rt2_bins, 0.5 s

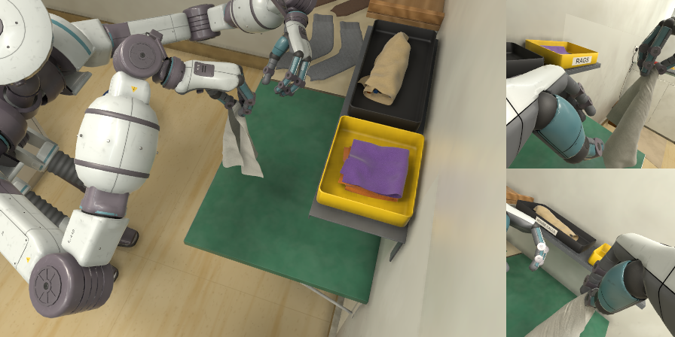R 710 74 1207, 30 18 -94, 90 26 34, 0, tips 20 52 153, 32 65 155, 6 64 154. L 744 251 1122, -32 -67 -67, -79 58 -20, 41, tips 22 -27 153, 30 -88 154, 6 -89 155. Base. Camera 962 -535 1918, -19 53 -83, 95 32 -1

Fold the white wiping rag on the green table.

0 126 127 127 114 129 135 255 128 128 128 128 128 128 128 128 128 123 130 101 118 146 107 168 128 128 128 128 128 128 128 128 128 128 128 128
